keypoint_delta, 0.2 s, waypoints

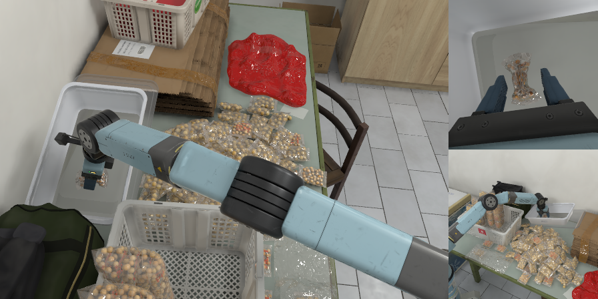R -319 867 702, -31 93 18, 0 -19 98, 60. Camera 936, 4 73 68, 100 -5 0

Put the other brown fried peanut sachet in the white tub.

R504483499499500500499500500
